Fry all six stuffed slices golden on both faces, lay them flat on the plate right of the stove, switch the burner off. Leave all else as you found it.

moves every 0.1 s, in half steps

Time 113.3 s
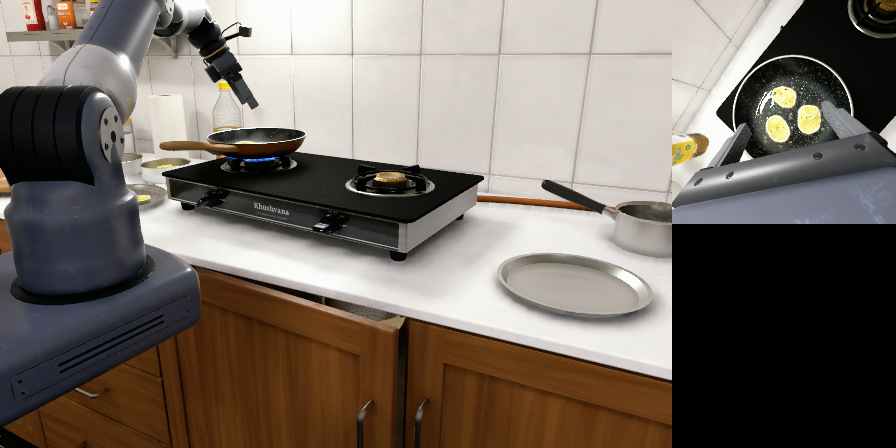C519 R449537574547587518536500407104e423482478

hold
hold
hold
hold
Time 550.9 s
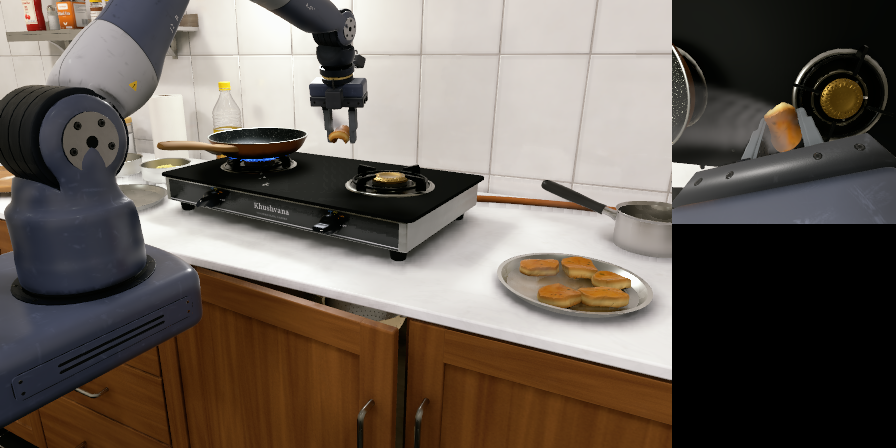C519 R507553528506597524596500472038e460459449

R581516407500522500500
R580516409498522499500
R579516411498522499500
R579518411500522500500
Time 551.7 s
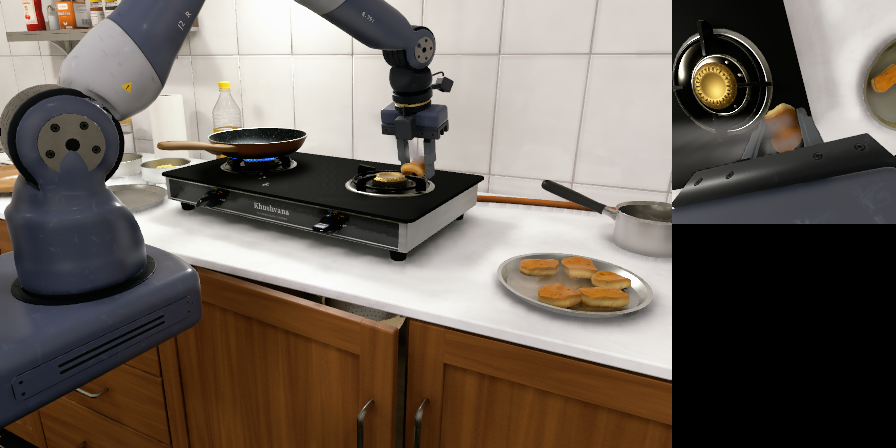C519 R543562488514597520582500442038e476459434

R577538412500522500500
R575538415500520500500
R575540415498520499497
R575542415498520499500
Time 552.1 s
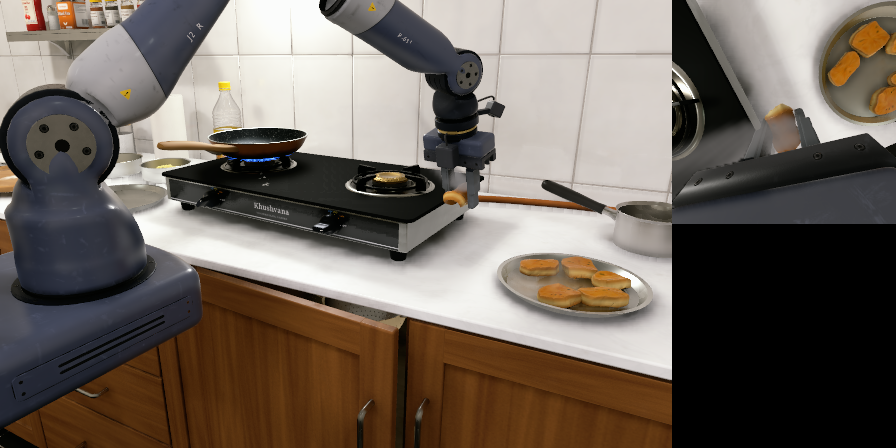C519 R560571469516597517572500430033e487466428

R575544415500520500500
R574542417501520498500
R565536426499518497500
R553530440498516499500
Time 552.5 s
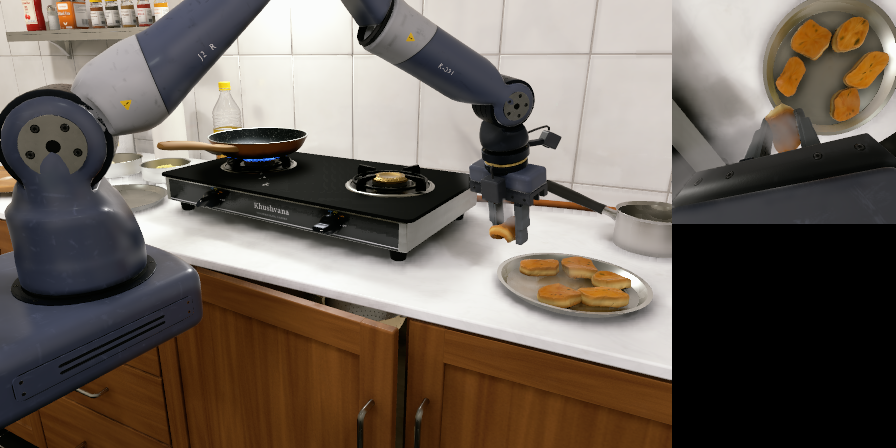C519 R576581452519597515561500420033e497475421

R537522456500512500503
R524514472
R511504488501504498497
R502498496
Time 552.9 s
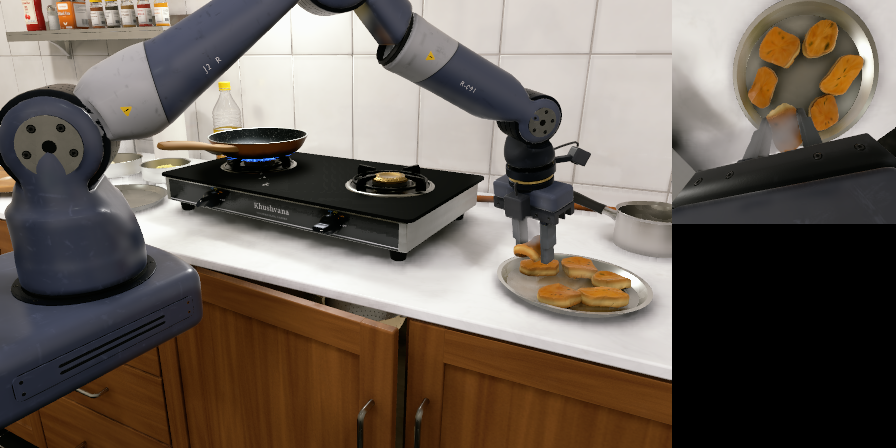C519 R582585445520597514555501417033e501480418

R498498499498500499500
hold
hold
hold
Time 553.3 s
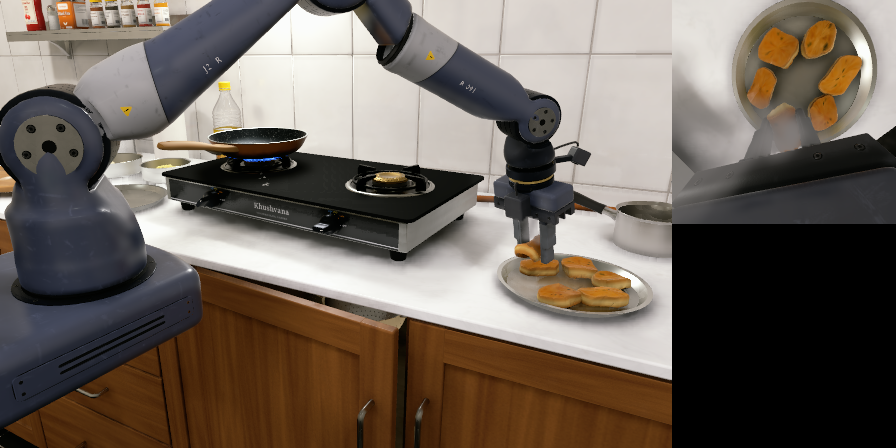C519 R582585445520597513555500417033e501480418

R496508500
R493522501
R492536502
R493544501
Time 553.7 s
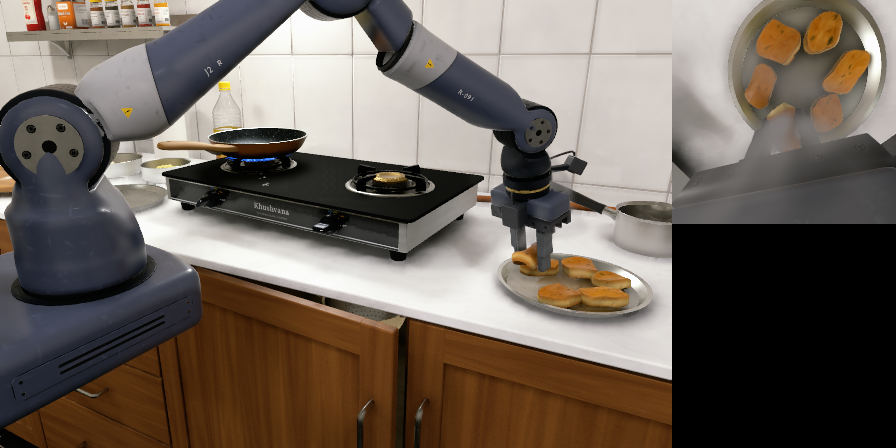C519 R581590445520597513555500417033e502482419

R496536500
R498522499500500500516
R500508500
R498502499
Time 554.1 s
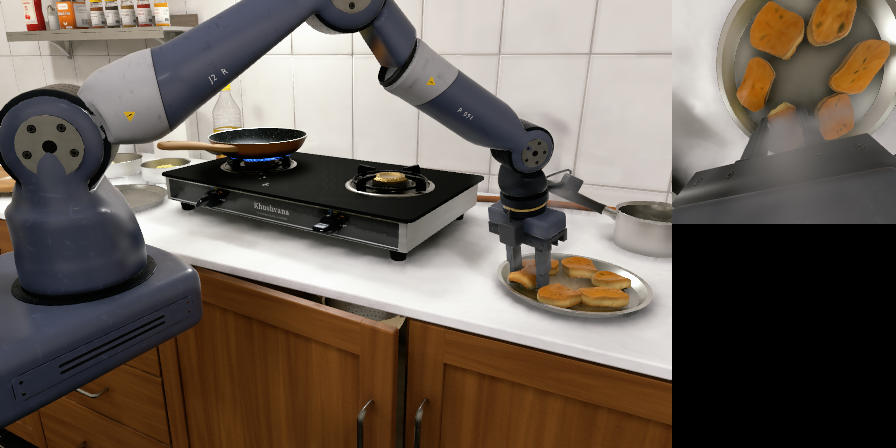C519 R581596445520597513555500417045e504486419

hold
hold
hold
R498488499
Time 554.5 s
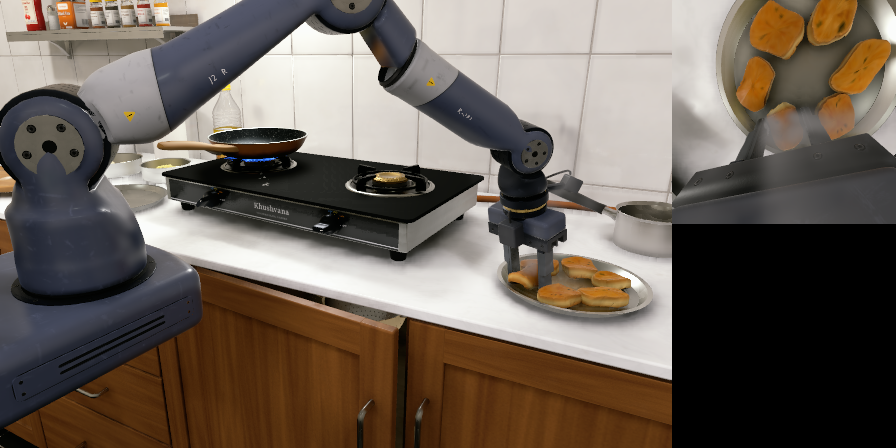C519 R581596445520597513555500417049e504486419

R496476500500496500500
R487466502497486496500
R478460507494474494500
R466458513490454493500
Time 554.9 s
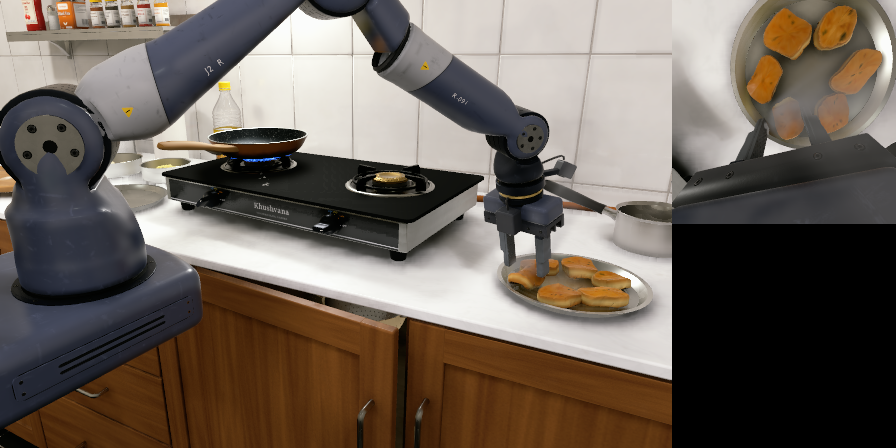C519 R579589446521597513564497423049e501480419

R455460517489438492500
R445466518486428488500
R441470521482420486500
R439472522481416485500
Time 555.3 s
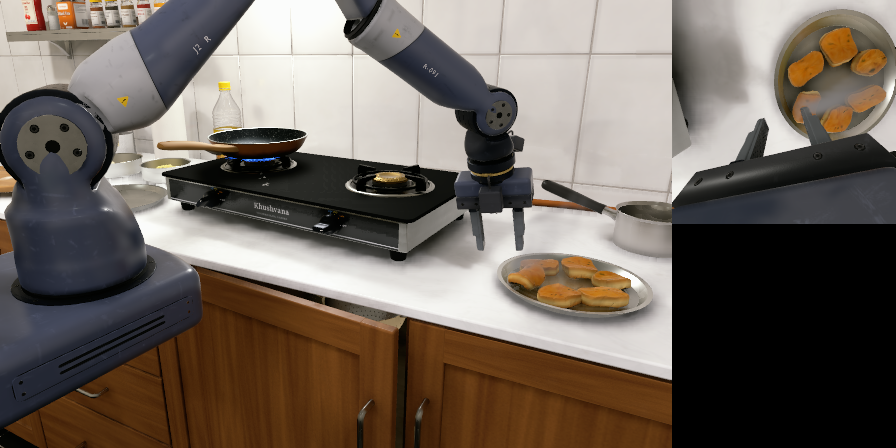C519 R568582450522597514593484468049e493469421

R439474522482416486500
R440474520482416486500
R440472523481414485500
R440472523479416484500
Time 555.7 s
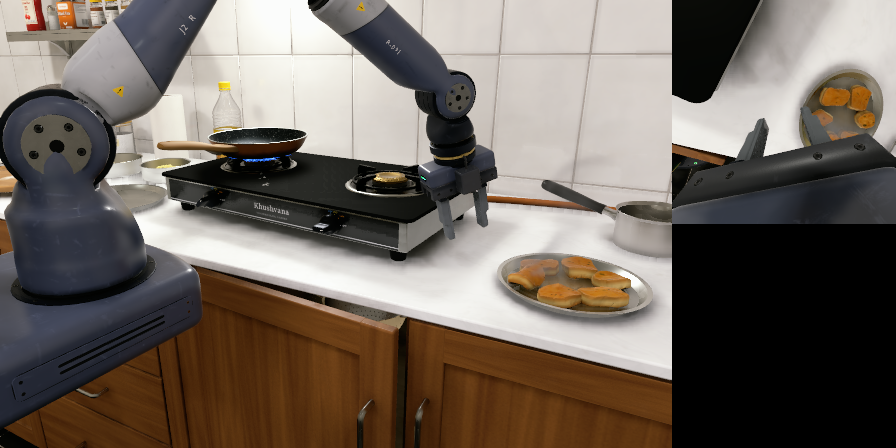C519 R555576456524596515590473533049e484460422

R439474522479418484500
R440474520481418485500
R440474520480416482500
R441478521479416480500
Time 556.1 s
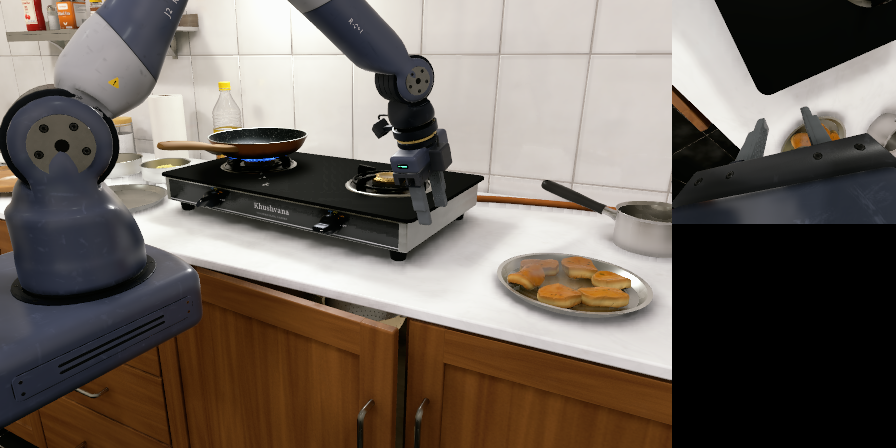C519 R542570460526595516549473583049e473453423

R440482523478416482500
R441486521478418482500
R441488521477420479500
R441492521476420476500
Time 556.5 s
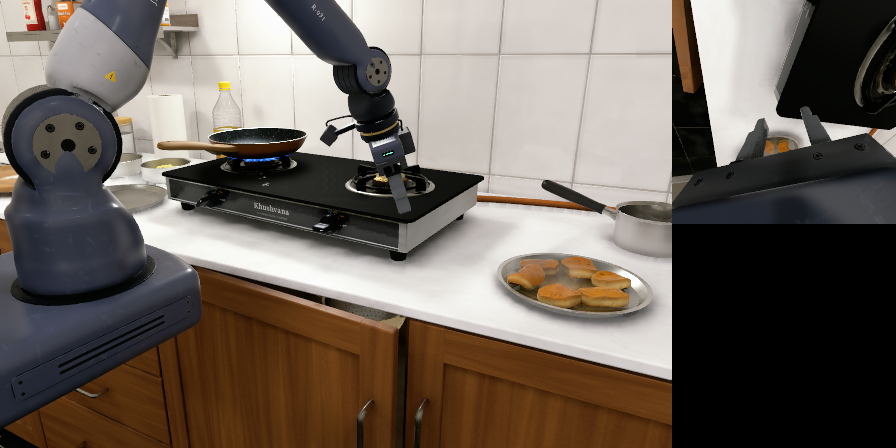C519 R529567465531594518486486598049e464447424

R441494521476420476500
R441494521476422473500
R443494522474422472500
R441494521472424472500
